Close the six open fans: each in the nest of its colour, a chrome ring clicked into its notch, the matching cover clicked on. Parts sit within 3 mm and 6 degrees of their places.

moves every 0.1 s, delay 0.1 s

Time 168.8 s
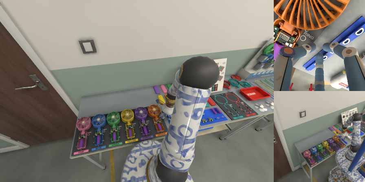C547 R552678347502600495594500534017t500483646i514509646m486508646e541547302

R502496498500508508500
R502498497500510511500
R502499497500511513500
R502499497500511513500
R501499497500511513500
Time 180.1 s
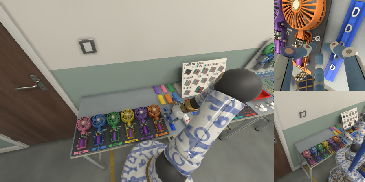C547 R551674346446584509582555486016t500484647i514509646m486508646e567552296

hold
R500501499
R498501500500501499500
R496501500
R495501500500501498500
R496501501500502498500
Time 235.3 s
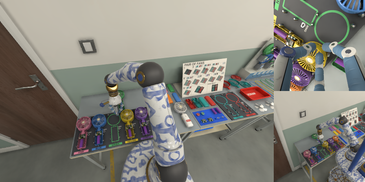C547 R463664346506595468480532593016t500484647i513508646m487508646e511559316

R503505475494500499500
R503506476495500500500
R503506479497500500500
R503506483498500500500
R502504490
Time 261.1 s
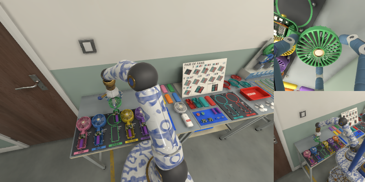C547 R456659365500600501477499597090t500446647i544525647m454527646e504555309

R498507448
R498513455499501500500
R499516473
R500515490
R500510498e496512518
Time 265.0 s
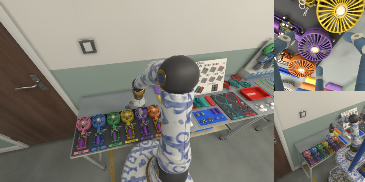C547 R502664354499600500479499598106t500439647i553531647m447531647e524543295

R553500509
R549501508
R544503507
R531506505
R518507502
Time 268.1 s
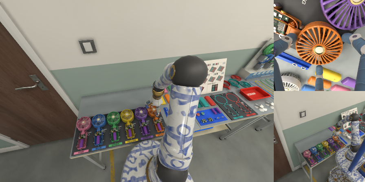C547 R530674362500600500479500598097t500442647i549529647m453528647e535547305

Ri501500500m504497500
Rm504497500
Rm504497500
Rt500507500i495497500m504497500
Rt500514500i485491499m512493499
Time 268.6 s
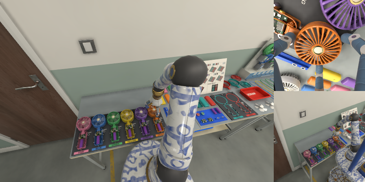C547 R530674362500600500479500598094t500440647i548528647m458525647e535548305

Rt500520499i477487497m520488496
Rt500520499i476486496m522487495
Ri477486496
hold
R500500498500500500500t500519498
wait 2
R501493499
R500485500
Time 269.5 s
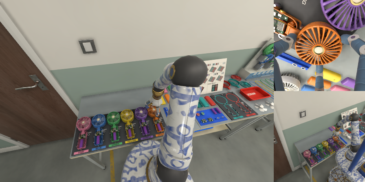C547 R530673362500600500478500598089t500444647i546528647m459524647e535548305

R498473504
R496467511
R490472526
R484483540
R480494547
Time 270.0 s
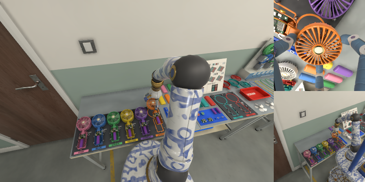C547 R528660368500600500478500598089t500444647i546528647m459524647e534545301

R480499548
R480500548
R480501549
R479502549
R480504547
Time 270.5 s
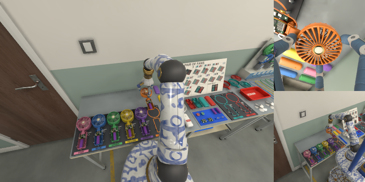C547 R516659398500600499478501598089t500444647i546528647m459524647e530558319

R483516540
R487529530501500499500
R493533516
R498530504
R501522498
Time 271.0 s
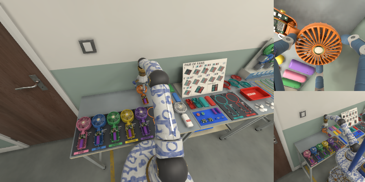C547 R508670415500600499479501598089t500444647i546528647m459524647e524580335

R501515497t500514500i483489498m517491497
R500507497t500505500i494496500m506497499
Rt500499500i501500500m499500500
Rt500499500i501501500m499501500
Rt500498500i501501500m498501500
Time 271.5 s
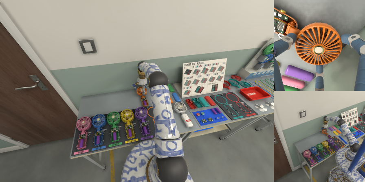C547 R508676415500600500479500598092t500442647i547528647m458525647e523583336

Rt500498500i502501500m498501500
Rt500495500i505502500m494503500
Rt500496500m491505500
Rt500499500i503501500m492504500
Rt500502500
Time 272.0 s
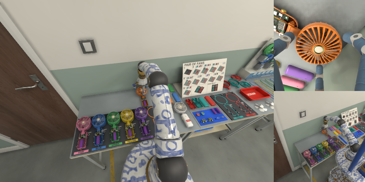C547 R508675415500600500479500598104t500437647i552530647m451529647e523583336

hold
hold
Rt500501500
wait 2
R501495497
R501489497
R500481497
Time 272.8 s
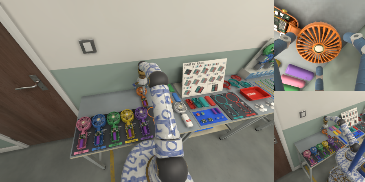C547 R508674415500600500479501598104t500440647i552531647m448530647e523582336

R500476498
R500479497
R501486497
R501493497
hold
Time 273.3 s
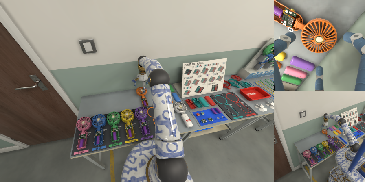C547 R508664415500600500479500598104t500440647i552531647m448530647e524578334

hold
hold
R503500492t500505500i496497500m504497500
R506500485t500511500i491495500m509495500
R509500481t500511500i491494500m510494500e508498498
R510501479t500508500i490494500m510494500
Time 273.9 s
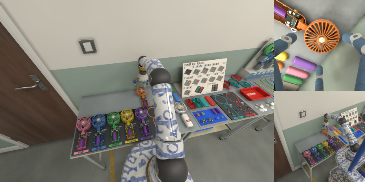C547 R510664412500600500479500598096t500444647i549528647m451528647e524575332

R511501478499498500500t500505500i490494500m510494500
R510500477498496499500i490494500m510494500
R510500477497494498500t500507500i490494500m511494500
R510500478497492498500t500511500i489494500m511494500
R510500478497491498500t500512500i489494500m511494500
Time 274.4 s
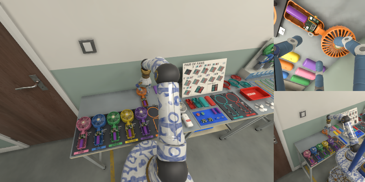C547 R514664402501600498474502597070t500453647i536521647m464520647e529566326

R510500478496490497500t500512500i489493500m511494500
R510500478495490497500t500512500i489493500m511494500
R510501478495490497500t500512500i489493500m510494500
R509501478496489497500t500512500i494497500m505497500
R509500478496489497500t500506500i497499499m502499499
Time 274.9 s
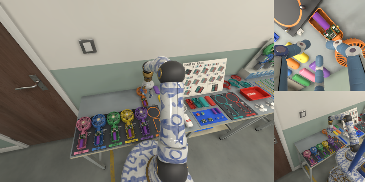C547 R520664390508599492456510589031t500473647i519511647m481511647e530560321

R509500478496489496500t500505498i492496496m508495496
R510500479496489496500t500502500i498499500m502499500
R509500479495489497500t500503499i497498499m503498499
R509500478495488497500t500508497i492495496m507496496
R509501478495488496500t500501501i501501501m499501501
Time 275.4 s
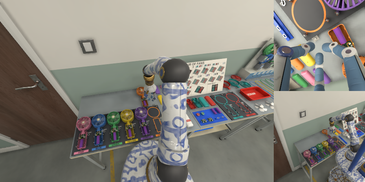C547 R525664380515598488441519578017t500481646i513508646m487507645e531556316

R510502478496489496500t500501500i498499500m502499500
R510503478496489497500t500505498i494496497m507496497
R509504478496489497500t500500501i503502501m497502501
R509505479496490497500
R509507479496490497500i507504503m493504503
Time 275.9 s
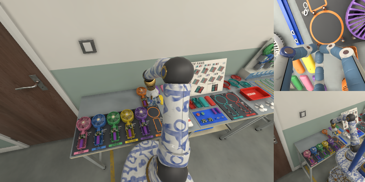C547 R531665367525596485425529560004t500487644i507504644m493504643e531552311

R509508479496490497500
R509510479496491497500t500499500
R508511481496492497500
R508512482497492498500
R507511484498495499500
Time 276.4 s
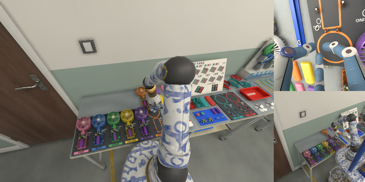C547 R536669357533593483418537543017t500484647i514508646m486508646e530550309

R506509486499498499500
R503506492
R501502497
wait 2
R501501498
R503502496
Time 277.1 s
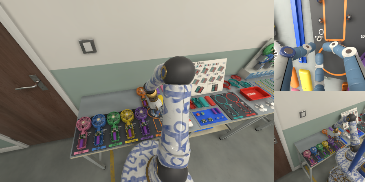C547 R539673352535592483416539539017t500483647i514508646m486508646e530550309

R504502495
R504502495
R504503496
R504503496
R504503495
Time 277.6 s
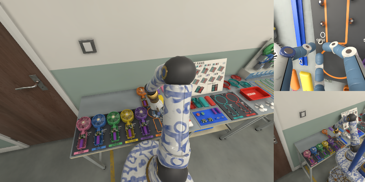C547 R540674350535592483416539539017t500483647i514508646m486508646e531550309

R504503495
R504503495
R504503495
R504503495
R503504496
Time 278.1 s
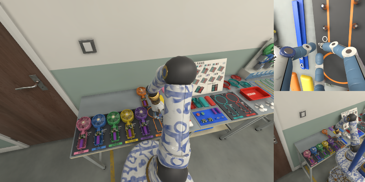C547 R542676348535592483416539539017t500483647i514508646m486508646e531550309

R502505497
R502505498500501500500
R501505498
hold
R500502499
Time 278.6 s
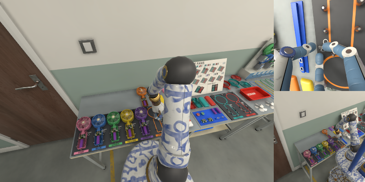C547 R543678347535592483417539540017t500483647i514508646m486508646e531551310

hold
R501502499
hold
R500502498
hold
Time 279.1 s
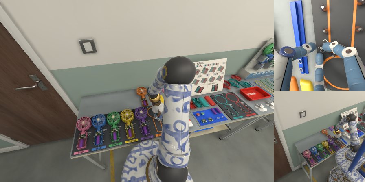C547 R543679347535592483417539539017t500483647i514508646m486508646e531551310

R500502499
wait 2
R500501499
R500502499
R500501498
hold
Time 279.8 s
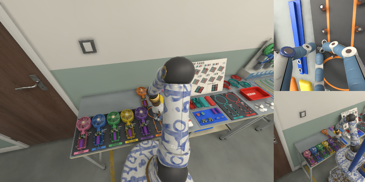C547 R543679347535592483417539539016t500483647i514507646m486508646e531552311

hold
Ri501501501
hold
Rm500501501
Ri501502501
R502500500
hold
R502501500
R501502499t500501500i499500500m501499500
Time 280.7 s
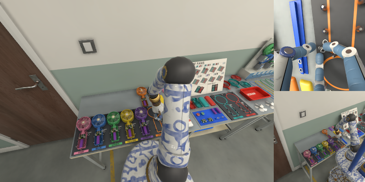C547 R544679348535592483417539539017t500483647i515508647m486509647e531551311

R501502499500499500500t500505500i495497500m504497500
hold
Rt500502499i497499499m503498499
Rt500502499i496498498m504498498
Rt500501500i498500500m502500500
Rm502500500
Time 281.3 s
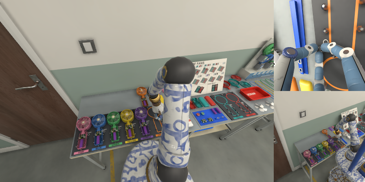C547 R544679348535592483416539539009t500488646i511506647m489506647e531552311

hold
Ri497500499m503500499
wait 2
Rt500497500i500502499m500502499
Rt500495500i502504499m498504499
Ri503504499
Rm497504499
Ri503503500m497502500
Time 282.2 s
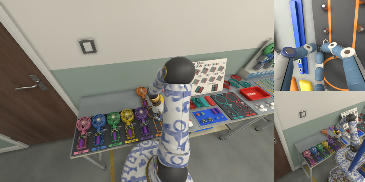C547 R544679348535592483416539539013t500485646i512508646m488508646e531552311

Ri503502500
Ri503502501m499500501
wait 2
R500501498500499500500t500503500i501499501m500499501
Rt500505500i498498501m502498501
Rm503498501
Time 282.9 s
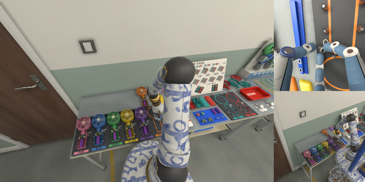C547 R544679348535592483416539538017t500484646i514509646m486509646e531552311

R501501499t500504500i497498500m504498500
Ri496498500m504498500
Ri496498500
Rt500502499i498499499m503498499
Rm503499498
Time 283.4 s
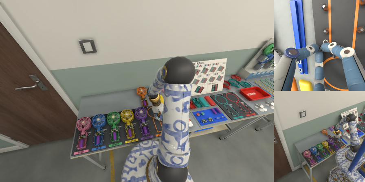C547 R544679348535592483416539538007t500490647i512506647m490505647e531552311

Rt500500501i497499499m502500499
Rt500499501i498499501
hold
Rm500500501
hold
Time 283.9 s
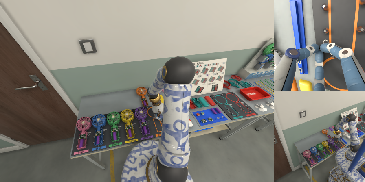C547 R544679348535592483416539538004t500490647i509505647m492505646e531552311

Rt500497500i502502500m498501501
Rt500494500i505503500m494503500
hold
R500500499
R501500498i504502500
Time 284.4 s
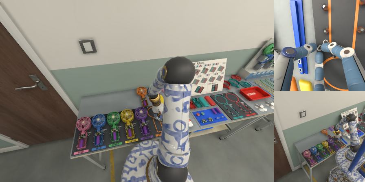C547 R544679348535592483416539538013t500485647i512507646m487507646e531552311

R503498497m499501500
R505497497i501501500
R503498497
hold
R501500499
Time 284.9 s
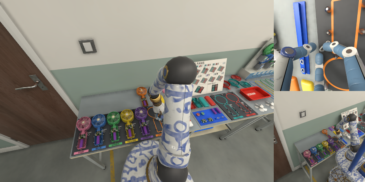C547 R545678347535592483416539538017t500484647i515508647m486508646e532551310

R501500499
hold
hold
R502502498501503500500
R503502498501506499500
R503502498
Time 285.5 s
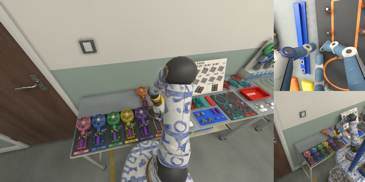C547 R545678347535592483416539538017t500484647i514508647m486508646e532551310

R501503498500502500500
R501503498
R501502499
hold
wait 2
R500502499t500504499i498499500m502499500
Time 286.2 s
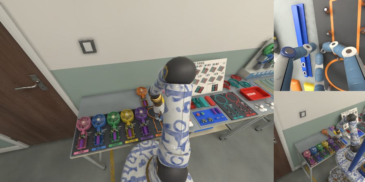C547 R546679347535592482419539543017t500484647i514508646m486508646e532551311

Rt500505500i496498500m504498500
R501501499500499500500
Rt500501500i499500500m501500500
Rt500502499i497499499m503499499
Rt500501500i498500500m502499500
hold
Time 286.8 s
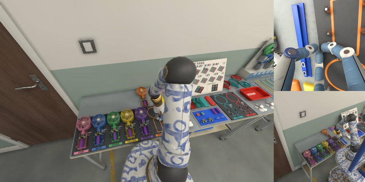C547 R546679347535592482418539542009t500488647i512506646m488506646e532551311

Ri497500500m503499500
Rt500499500
hold
Ri496500500m504500500
Ri496500499m504500499
hold
R500501498m504500498
R499500498i496500498
R498500498t500503500
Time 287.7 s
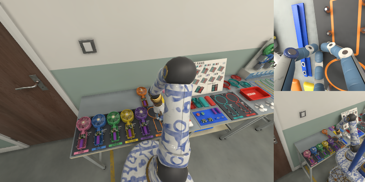C547 R546679347535592482418539543008t500489647i511505648m489505648e532551311

Rt500505500i497500499m503499499
R499501499t500505500i498500499m502499499
R500501499501499500500t500505500
Rt500501499i495498498m505498498
R500500499500500500500
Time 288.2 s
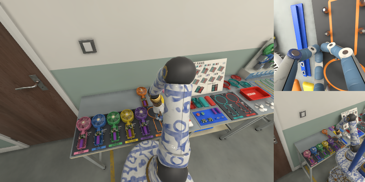C547 R545679346535592483418539542004t500494647i511506647m489505647e532551310

hold
hold
hold
R500495498
R500490498500501500500
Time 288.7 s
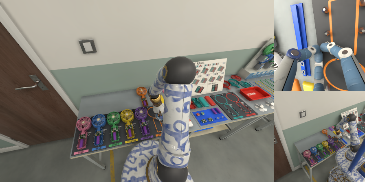C547 R545679347535592482418539542004t500493646i511505647m489504647e532551310

R500486498500505500500
R499485499500510500500
R498487499500514500500
R497490498500517500500
R497493498500518500500
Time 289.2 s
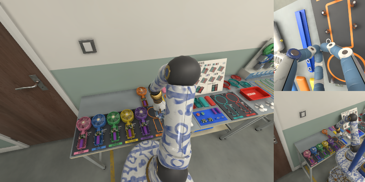C547 R544672346532592478425539553004t500493646i511505647m489504647e532548307

R496494497500518500500
R495495497500518500500
R494496497500518500500
R494497497501518500500
R494498496501518501500
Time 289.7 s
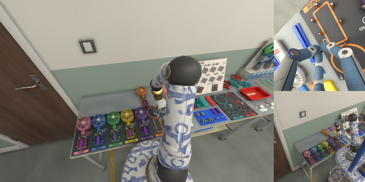C547 R541668345523592468447540575004t500493646i511505647m489504647e533549307

R494499497500518501500
R495500497500518500500
R494500497500518500500
R494500496500518500500
R495501496500518501500
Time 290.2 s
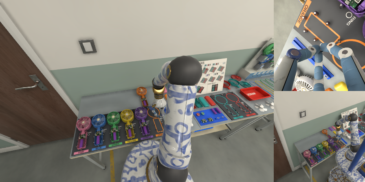C547 R537667344511592463475539589004t500493646i511505647m489504647e534549307

R495501496500518501500
R494501496500518500500
R494501496500518500500
R494500497501518500500
R495500496501518500500
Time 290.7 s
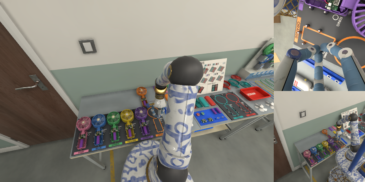C547 R534667343498592461506539592004t500493646i511505647m489504647e535549307

R494501496500518501500
R494501496500518501500
R495500496501518500500
R495500496501518500500
R494501496500518501500
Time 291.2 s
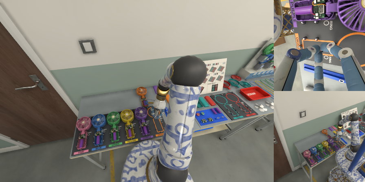C547 R530667341485592464537539584004t500493646i511505647m489504647e535548305

R494501497500518501500
R494500496500518500500
R494500495500518500500
R493501495500518500500
R493501496501518500500
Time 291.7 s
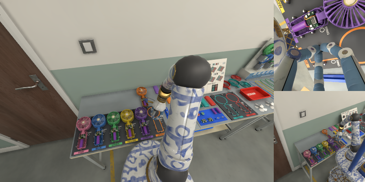C547 R526667340474592471564539567004t500493646i511505647m489504647e536546302

R493501496501518500500
R493501495500518501500
R493501495500518501500
R492502495501518500500
R492504495501518500500
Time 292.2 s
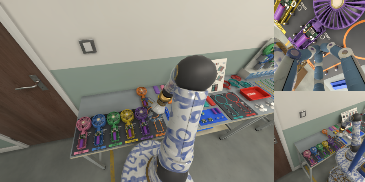C547 R522668339465592482582539541004t500493646i511505647m489504647e536544298

R493505495500516500500
R495508496500512500500
R496511497500506500500
R498508498500502501500
hold
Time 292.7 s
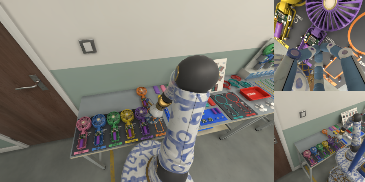C547 R518671337462592491590539520004t500493646i511505647m489504647e535543297

R501500498501500500500
hold
R500501499
hold
R498504500
